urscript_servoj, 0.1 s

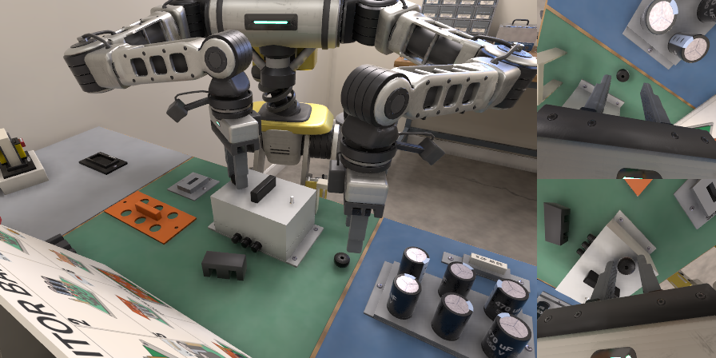R joints 80 15 -80 98 -99 98 134, 400 -1 101, 0 0 -100, -79 -61 0, 33. L joints 74 42 -74 93 -102 96 141, 482 208 78, 0 0 -100, 100 5 0, 46. Torso joints 387. Base. Camera 863 171 408, -82 -20 -54, -22 97 -2
servoj([1.3947, 0.2622, -1.4002, 1.7105, -1.7229, 1.7151, 2.3335]) # right
rq_move(179) # right
servoj([1.2911, 0.7365, -1.2829, 1.6204, -1.7784, 1.6762, 2.4624]) # left
rq_move(148) # left
set_torso([0.387])
set_base([0.000, 0.000, 0.0000])

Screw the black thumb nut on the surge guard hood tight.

servoj([1.4132, 0.2648, -1.4211, 1.7099, -1.7064, 1.6971, 1.8522]) # right
rq_move(163) # right
set_base([0.000, 0.000, -0.0002])
